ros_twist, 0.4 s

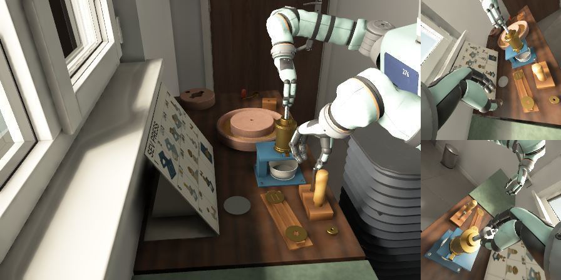R 452 45 256, 0 -1 -100, 9 100 -1, 21, tips 12 23 104, 17 57 105, 3 56 104. L 467 330 252, 0 0 -100, -58 82 0, 25, tips 13 -20 104, 18 -58 105, 3 -58 105. Base. Camera 668 903 661, 0 -86 -52, -100 3 -5

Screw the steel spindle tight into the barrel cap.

right_twist: {linear: {x: 0.000, y: 0.001, z: -0.002}, angular: {x: 0.01, y: -0.01, z: -2.08}}
right_gripper: {position: 0.006}
right_thumb: {thumb_x: -0.002, thumb_y: -0.010, thumb_z: 0.005}
right_index: {index_x: 0.002, index_y: 0.007, index_z: 0.002}
right_middle: {middle_x: -0.001, middle_y: 0.002, middle_z: 0.000}
left_twist: {linear: {x: 0.000, y: 0.000, z: 0.000}, angular: {x: 0.00, y: 0.00, z: 0.00}}
left_gripper: {position: 0.025}
left_thumb: {thumb_x: 0.000, thumb_y: 0.000, thumb_z: 0.000}
left_index: {index_x: 0.000, index_y: 0.000, index_z: 0.000}
left_middle: {middle_x: 0.000, middle_y: 0.000, middle_z: 0.000}
cmd_vel: {linear: {x: 0.000, y: 0.000}, angular: {z: 0.000}}
